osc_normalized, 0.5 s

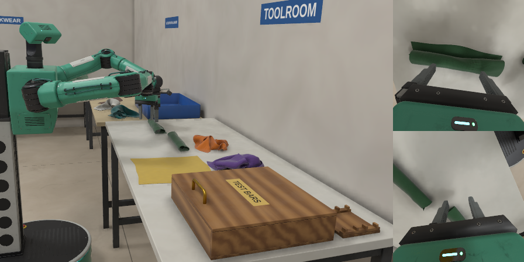R 586 -49 955, 0 0 -100, -88 48 0, 50. L 669 123 913, 0 0 -100, -4 -100 0, 110. Base. Camera 200 -1978 1378, 32 92 -24, 95 -32 4

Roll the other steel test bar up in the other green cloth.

[0.000, 0.000, 0.000, 0.000, 0.000, 0.000, 0.10, -0.073, 0.001, -0.137, 0.000, 0.000, 0.000, -1.00, 0.000, 0.000, 0.000]
